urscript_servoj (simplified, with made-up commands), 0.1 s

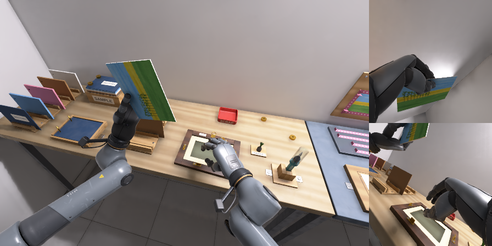R joints -20 26 -33 128 -28 -22 50, 475 -77 943, 58 36 -73, 73 15 66, 24, tips 17 26 124, 25 67 125, 6 67 125, -14 67 121. L joints 10 45 -39 111 41 54 140, 513 150 1158, -16 -37 92, -97 24 -7, 0, tips 17 -40 123, 24 -53 124, 6 -52 125, -13 -50 121. Torso joints 677. Base. Head 0 45. Camera 132 0 1434, 71 0 -70, 0 -100 0
right: servoj([-0.3492, 0.4618, -0.5835, 2.2370, -0.4913, -0.3793, 0.8690])
right: rq_move(191)
right: set_thumb([0.017, 0.026, 0.124])
right: set_index([0.025, 0.067, 0.125])
right: set_middle([0.006, 0.067, 0.125])
right: set_ring([-0.014, 0.067, 0.121])
left: servoj([0.1710, 0.7909, -0.6858, 1.9317, 0.7185, 0.9384, 2.4516])
left: rq_move(255)
left: set_thumb([0.017, -0.040, 0.123])
left: set_index([0.024, -0.053, 0.124])
left: set_middle([0.006, -0.052, 0.125])
left: set_ring([-0.013, -0.050, 0.121])
set_torso([0.677])
set_base([0.000, 0.000, 0.0000])
set_head([0.0008, 0.7808])

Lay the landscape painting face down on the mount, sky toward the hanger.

right: rq_move(192)
right: set_ring([-0.014, 0.068, 0.120])
left: servoj([0.1590, 0.7329, -0.6758, 1.9576, 0.7581, 0.9283, 2.4327])
left: set_thumb([0.021, -0.067, 0.110])
left: set_index([0.023, -0.038, 0.117])
left: set_middle([0.006, -0.042, 0.120])
left: set_ring([-0.013, -0.048, 0.119])
set_base([0.000, 0.000, 0.0003])
set_head([0.0024, 0.7801])
